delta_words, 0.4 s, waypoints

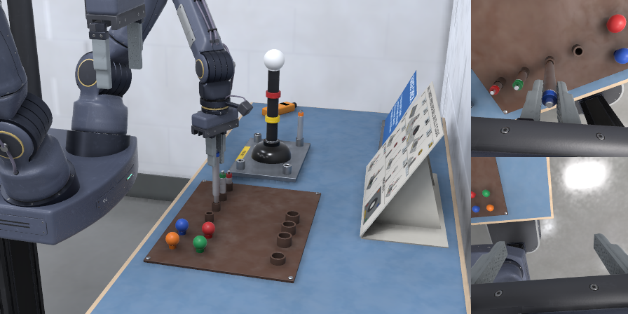R -175 254 987, 0 100 0, -24 0 -97, 110. L -43 583 1437, 1 100 0, -68 1 -73, 16. Base. Camera 1482, 0 37 93, 100 -1 0

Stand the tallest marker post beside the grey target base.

R right 0 L right 20 up 35 away 17 tipaway 0 close 9 B500500500
